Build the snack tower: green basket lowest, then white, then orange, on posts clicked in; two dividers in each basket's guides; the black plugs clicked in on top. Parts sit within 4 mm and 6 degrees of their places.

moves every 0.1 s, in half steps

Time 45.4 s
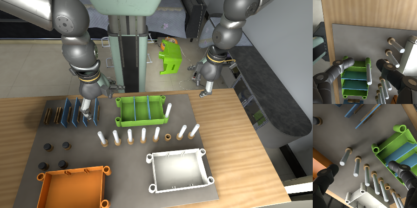C555 R459620330501600501548498588086t500444645i523602629m500548646r477603629e388517337 L552614352500600500513500401038t500530645i523397629m500473647r477397629e604518393

R590510483500470500500t500508500m500488501 L586494508e537520570
R590512483500470500500t500509500m500488500 L566504508e523514548
R590512483500470498500t500509500m500488500 L540510506e514514525
R588514480500470498500t500509500m500488500 L516508504e505506509
R588514480500468498500t500509500m500495500
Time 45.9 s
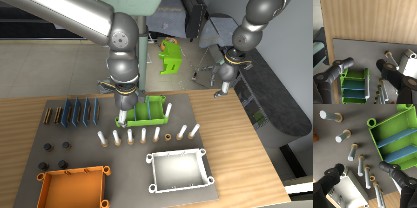C555 R484624325500600503521498598058t500455645i523602629m500531647r477603629e414519333 L565616354500600500513500401038t500529645i523397629m500473647r477397629e611522405

R590516483500468498500t500509500m500495500
R590516483500470498500t500509500m500497500
R586522484500470500500t500510500
R580524486500472500500t500504500
R555524489498478498500t500505499i500499501m500492498r500499501
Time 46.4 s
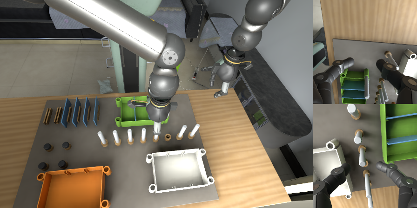C555 R506629320499600504495496600044t500466645i523602629m500527647r477603629e441525337 L565616354500600500513500401038t500529645i523397629m500473647r477397629e610521405

R531520495498486498500t500502500i500501500m500499500r500499500 L496498502500502500500
R510512499t500505499m500501500
Rt500506499i500499501m500496499 L496496502
Rt500504500i500499500m500502500
R498498502t500502500i500501499r500502498
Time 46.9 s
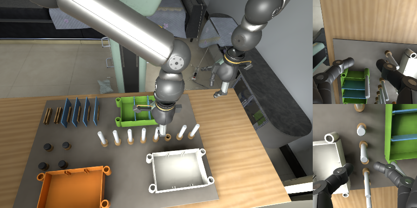C555 R510632319500600503488497599035t500471645i523600631m500524646r477598633e446527338 L565615353500600500512500401038t500529645i523397629m500473647r477397629e610521405

R498502502m500500501r500505496
R496524502t500504500m500496500
R496546502m500496500
R496554502t500504500m500495500
R498550502t500504500m500496500
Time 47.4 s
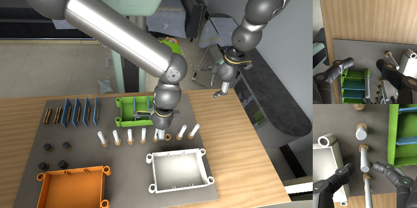C555 R510642319500600504489496599028t500475645i523601631m500521646r477601630e447533339 L565616353500600500512500401038t500529645i523397629m500473647r477397629e610521405

R498536502t500504500m500496500
R498522502t500504500m500496500
R498510504t500504500m500496500
Rt500504500m500496500
Rt500504500m500496500
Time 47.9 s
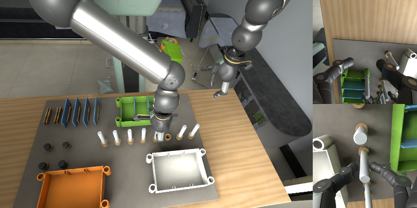C555 R510646319500600503489497599017t500480645i523601631m500515646r477602630e448537339 L565615354500600500512500401038t500529645i523397629m500473647r477397629e610521405

Rt500504500m500496500
Rt500504500m500496500
R498496502t500501500m500499500
R498490502t500503499i500500499m500493497r500499500
R498482502t500507497i500497502m500488494r500496503e496502502
R498478502t500509497i500494505m500486494r500493505
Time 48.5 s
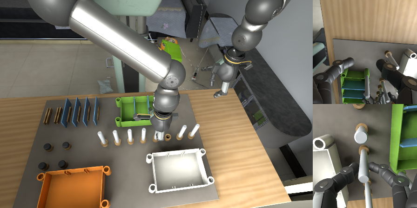C555 R510645319500600503489497599013t500482645i523600632m500513646r477600632e448537339 L565616353500600500512500401038t500529645i523397629m500473647r477397629e610521405

R496478502i500494505r500494505
R498474502t500509497i500495503m500486495r500496503
R498464504i500496503r500498501
R499440512t500509496m500486494r500498501
R501418526500498500500i500495503m500485493r500498501
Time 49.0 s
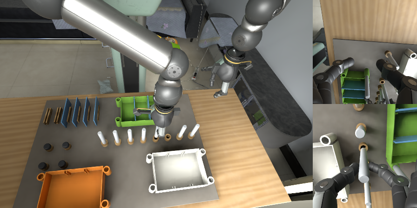C555 R510635320500600503489497599011t500483645i523591639m500512646r477589640e445531338 L565616353500600500512500401038t500529645i523397629m500473647r477397629e610521405

R505418553t500510496i500498501r500495503e494444503
R510436579r500495503e503450508
R515460598i500498501
R516484606i500496502r500497502
R516502608
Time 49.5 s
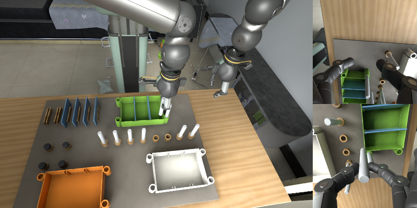C555 R514621341500600503488497599011t500483644i523586641m500512646r477584643e445521339 L565615354500600500512500401038t500529645i523397629m500473647r477397629e610521405

R516510608502500502500i500496502
R516516606i500496502r500500499
R514520604
R510524579500498500500
R505522549i500497501m500486494r500496502
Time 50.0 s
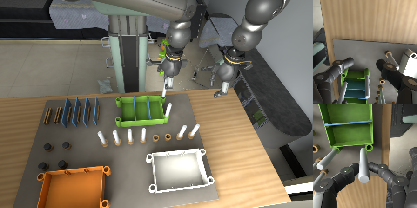C555 R518626368499600503487497599011t500483644i523581644m500512646r477583642e455526343 L565615354500600500512500401038t500529645i523397629m500473647r477397629e610521405

R502514522
R499504508
hold
hold
R497512506
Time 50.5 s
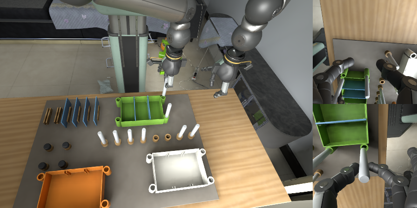C555 R519628371499600503487497599011t500483644i523578645m500512646r477579645e456528343 L565616353500600500512500401038t500529645i523397629m500473647r477397629e610521405

R497524508
R497524506498500498500
R498520502
R496516502
R496514500
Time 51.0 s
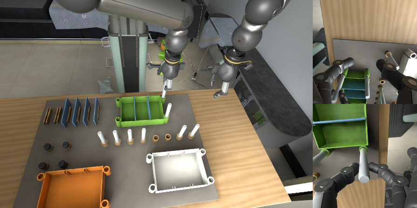C555 R519634372500600503487497599011t500483644i523578645m500512646r477579645e457531343 L565616353500600500512500401038t500529645i523397629m500473647r477397629e610521405

R498512500500500500500
R498510502
hold
R498500502
hold
hold
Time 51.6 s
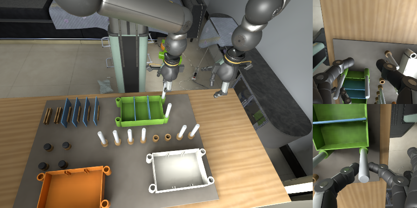C555 R519636371500600503487497599011t500483644i523578645m500512646r477579645e457533344 L565616353500600500512500401038t500529645i523397629m500473647r477397629e610521405

R498506502t500507498i500499500m500489496r500499500
R498512502t500502499i500499500m500496499e506500503
Rt500499500i500501500m500501500r500501500e506500505
Ri500501500r500501500
Rt500499500
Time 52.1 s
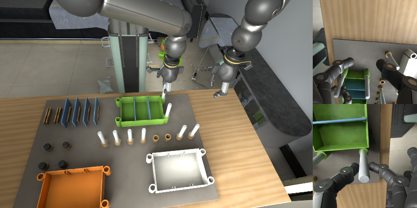C555 R519638372499600503487497599014t500482645i523579645m500514647r477579645e458533344 L565616354500600501512501401038t500529645i523397629m500473647r477397629e610522405

R498494502t500499500m500501500
R498486502t500497500m500503500
R498470502t500492500i500508496m500509500r500507496
R498448504t500490500i500514492m500511500r500513492
R497436512i500514492m500510500r500517489
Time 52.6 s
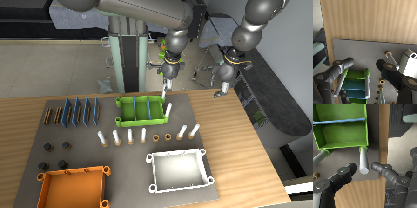C555 R519631372500600503487497599027t500476645i523585642m500520647r477584642e456529343 L565616353500600500512500401038t500529645i523397629m500473647r477397629e610522405

R493458529i500513491r500513491
R492488543t500498500i500511491r500511492
R493508531i500509493r500508494
R497516512m500501500
R498518502i500503498
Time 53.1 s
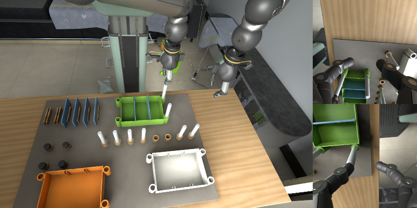C555 R518627378500600503487497599037t500472645i523601630m500526647r477601630e458528344 L565615354500600500512500401038t500529645i523397629m500473647r477397629e610522405

R496522500
R496522502
Rt500497502
Rt500496503
Rt500495503
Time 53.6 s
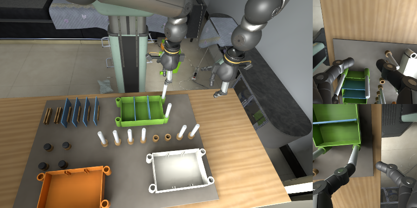C555 R518628378500600501487500599035t500474643i523602629m500527647r477602629e458528345 L565616354500600500512500401038t500529645i523397629m500473647r477397629e610522405

R494514503t500494504
R494490499
R491464489t500494504
R482450460t500498501e465450487
R472452433t500502499e453436485
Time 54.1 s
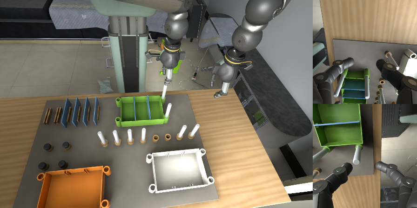C555 R516622374500600502487498599041t500468647i523602629m500527647r477602629e454523343 L565616353500600500512500401038t500529645i523397629m500473647r477397629e610522405

R466470416e449456483
R463486410e448480481
R463498408e452492481
R465504408502502500500
R466508410
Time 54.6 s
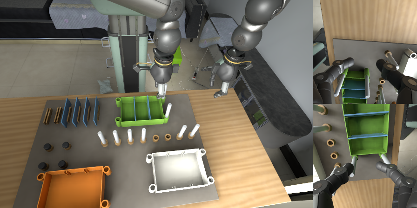C555 R507619349499600504487496599038t500471645i523602629m500527647r477602629e440516338 L565615353500600500512500401038t500529645i523397629m500473647r477397629e610521405

R465510410
R464516412
R466524414
R468536420
R471544429
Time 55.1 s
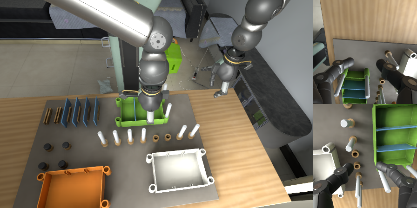C555 R498625325499600504488496599038t500471645i523602629m500527647r477602629e433520335 L565615353500600500512500401038t500529645i523397629m500473647r477397629e610521405

R480544454
R488536479
R496520496
hold
hold
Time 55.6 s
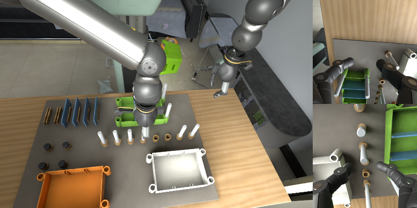C555 R496633318499600504488496599038t500471645i523602629m500527647r477602629e433525334 L565615354500600500512500401038t500529645i523397629m500473647r477397629e611521405

hold
R498522502t500503500m500498500
R500544500t500506500m500495500
R500552500
R498546500t500506500m500495500
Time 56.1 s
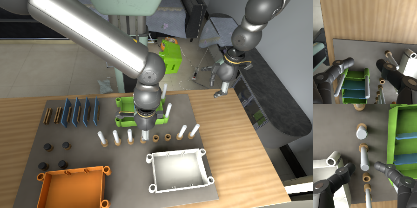C555 R496639317499600504488496599033t500474645i523602629m500524647r477602629e435530334 L565615353500600500512500401038t500529645i523397629m500473647r477397629e610521405

R498534504t500506500m500495500
R498522504t500506500m500495500
Rt500506500m500495500
Rt500506500m500495500
Rt500506500m500495500
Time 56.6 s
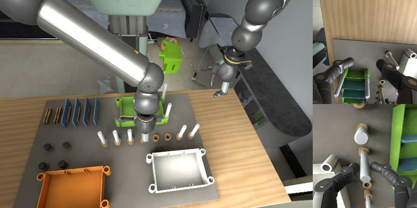C555 R496646318499600504488496599016t500483645i523602629m500517647r477602629e436534334 L565615353500600500512500401038t500529645i523397629m500473647r477397629e610521405

Rt500506500m500495500
Rt500502499m500497499
Rt500506497i500498501m500490496r500498501
R498492502t500509495i500495504m500484493r500495504
R498484502t500510495i500494505m500483493r500494505
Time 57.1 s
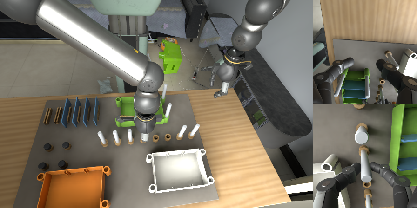C555 R496646318499600504488496599012t500486645i523600631m500515647r477600631e436534334 L565616353500600500512500401038t500529645i523397629m500473647r477397629e610521405

R498480502t500511496i500494505r500494505
R498480502i500494505r500494505
R498478502i500493505r500493505
R498472504i500493505r500493505
R493454505i500493504r500494504
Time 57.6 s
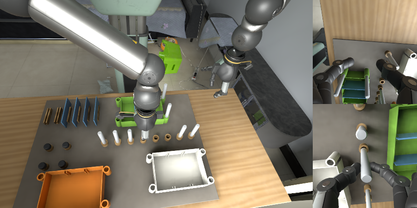C555 R496639318499600503488497599011t500486645i523590639m500514646r477590639e434530334 L565616353500600500512500401038t500529645i523397629m500473647r477397629e610521405

R485434511i500494504r500494503
R463426525
R444436539i500495503r500496502
R425460549i500498501r500495503
R416484554r500494503
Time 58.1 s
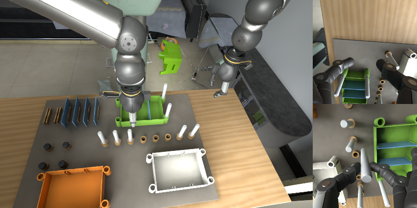C555 R483624326500600503488497599011t500486645i523583643m500515646r477583643e419519333 L565615354500600500512500401038t500529645i523397629m500473647r477397629e610521405

R414502554e426488501
R421510553i500499500r500498501e434498502
R440518542502498502500r500498501e452510499
R463520527i500498501e474510499
R483514512i500497501r500499500 L500500502
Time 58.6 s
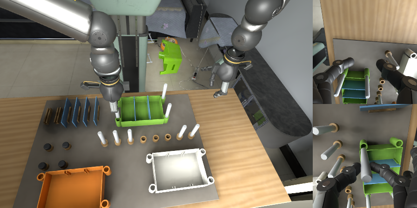C555 R467628336499600503487497599011t500486645i523582643m500515646r477578645e404519333 L565616354500600500512500401038t500529645i523397629m500473647r477397629e611521405

hold
hold
Ri500498501
R496502502
R496510500502500500500
